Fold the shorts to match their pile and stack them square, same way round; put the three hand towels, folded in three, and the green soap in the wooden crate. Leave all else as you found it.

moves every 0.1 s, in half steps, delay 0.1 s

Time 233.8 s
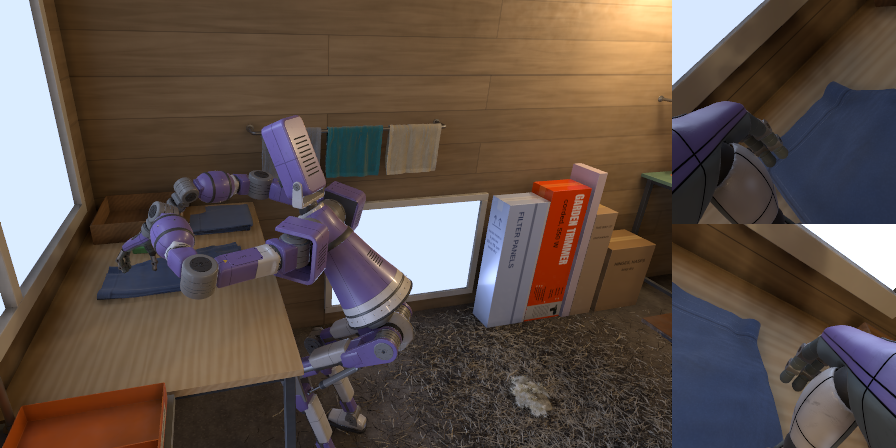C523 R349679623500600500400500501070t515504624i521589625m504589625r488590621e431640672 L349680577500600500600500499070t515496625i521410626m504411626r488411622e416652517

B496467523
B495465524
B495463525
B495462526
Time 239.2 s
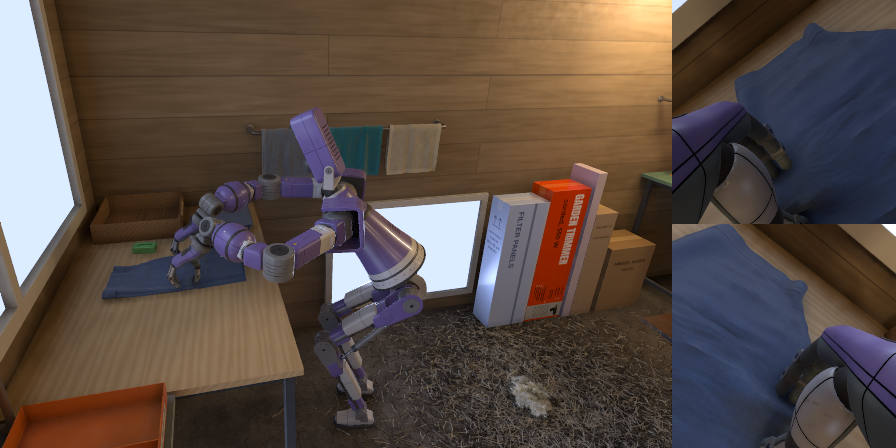C523 R366699633500600500404500473041t514516625i521572626m504572625r488569621e435652700 L378699589499600500596501528045t515486625i521426626m504426626r487430622e463659551

Rt501506500i500494500m500495500r500496500 Lt500495500i500507500m500506500r500505500
Rt501506500i500494500m500495500r500496500 Lt500494500i500507500m500506500r500505500
Rt500506500i500494500m500495500r500496500 Lt500494500i500507500m500506500r500505500
Rt500507500i500493500m500495500r500496500 Lt500494500i500508500m500506500r500505500
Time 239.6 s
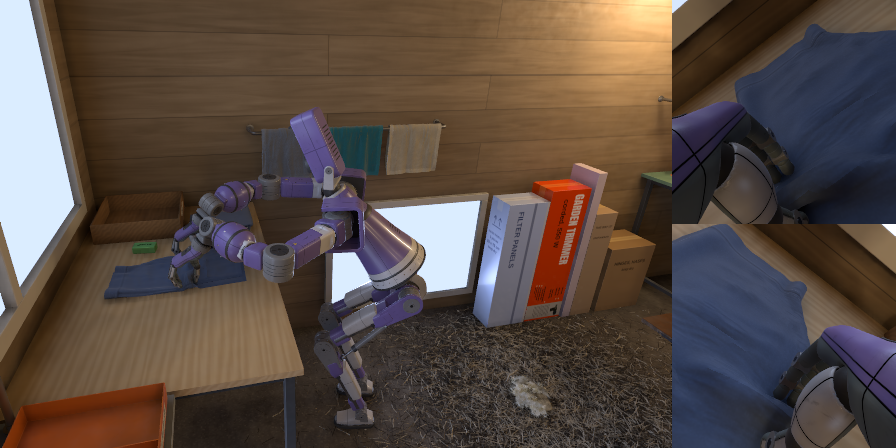C523 R366699633500600500404500473031t515521625i521566626m504567625r488564621e435652700 L378699589499600500596501528034t515482625i521432626m504433626r487436622e463659551

Rt500507500i500493500m500495500r500496500 Lt500493499i500508499m500506499r500505500
Rt500508499i500493499m500495500r500496500 Lt500493499i500509499m500506499r500505500
Rt500508499i500492499m500495500r500496500 Lt500493500i500508499m500506500r500505500
Rt500508499i500492499m500495500r500496500 Li500507499r500505500
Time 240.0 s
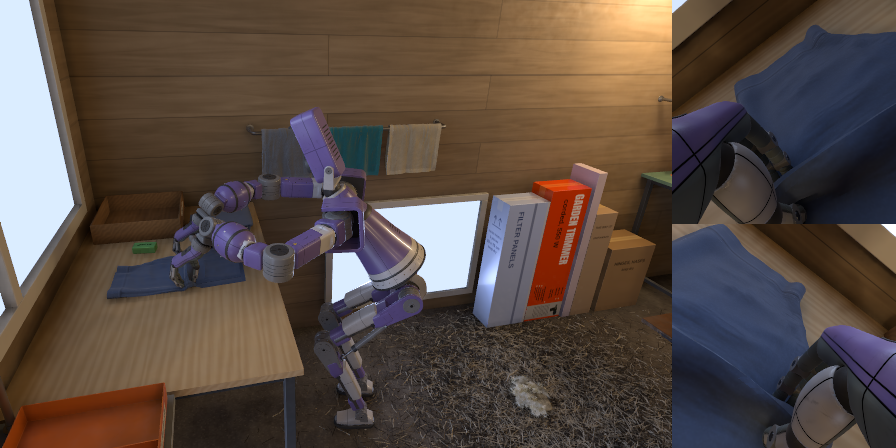C523 R366699633500600500404500473019t515526625i521560626m504561626r488559621e435651700 L378699589499600500596501528021t515476624i521440626m504440625r487442622e463659551

Rm500494500r500495500 Lt500494500i500507499m500505500r500505500
Rt500507500i500492499m500494500r500495500 Lt500492499i500507499m500506499r500505500
Rt501507500i500492499m500494500r500495500 Lt500491499i500507499r500506500
Rt501502499i500492498m500493499r500495500 Lt500496499i500507499m500505500r500506500
